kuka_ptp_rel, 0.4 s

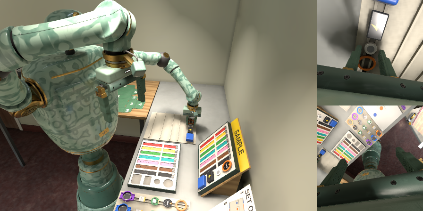R joints 142 22 -117 73 -89 122 -173, 463 -158 583, 3 0 -100, -10 -99 0, 110. L joints 60 70 -96 78 102 -61 -40, 372 517 45, 0 1 -100, -92 -40 0, 38. Torso joints 473. Base. Camera 790 -491 885, -46 70 -55, 83 55 -1

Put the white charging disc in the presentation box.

R: PTP_REL {A1 0.02, A2 0.04, A3 0.01, A4 0.05, A5 0.00, A6 -0.01, A7 0.02}
L: PTP_REL {A1 -1.22, A2 -1.21, A3 -0.02, A4 -1.68, A5 -0.20, A6 1.48, A7 -1.16}
